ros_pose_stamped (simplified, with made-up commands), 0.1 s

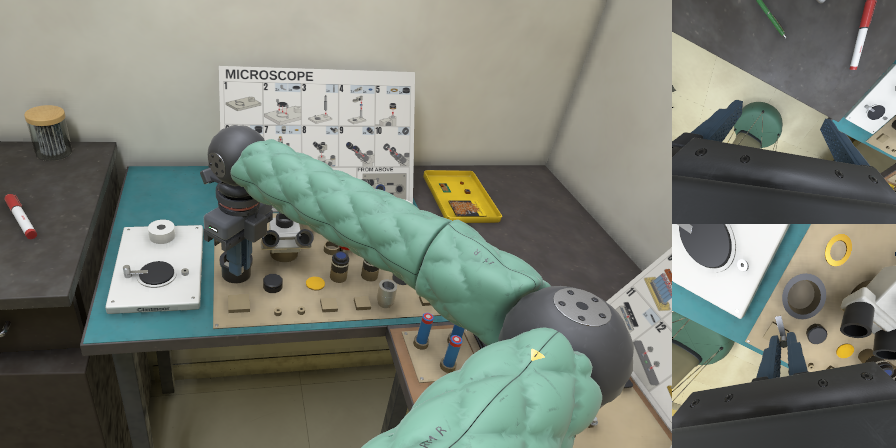R 804 -230 72, 0 0 -100, 86 -51 0, 11. L 671 238 255, 0 0 -100, 50 -87 0, 110. Camera 117 -381 680, 81 0 -59, 7 -99 10
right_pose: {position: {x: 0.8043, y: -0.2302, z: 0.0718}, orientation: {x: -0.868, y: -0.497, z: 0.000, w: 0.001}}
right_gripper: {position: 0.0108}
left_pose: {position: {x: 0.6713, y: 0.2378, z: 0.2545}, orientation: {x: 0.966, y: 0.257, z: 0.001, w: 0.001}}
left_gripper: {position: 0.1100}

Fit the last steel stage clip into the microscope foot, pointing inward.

right_pose: {position: {x: 0.8089, y: -0.2097, z: 0.0753}, orientation: {x: -0.829, y: -0.559, z: -0.001, w: 0.001}}
right_gripper: {position: 0.0069}
left_pose: {position: {x: 0.6712, y: 0.2378, z: 0.2546}, orientation: {x: 0.967, y: 0.257, z: 0.001, w: 0.000}}
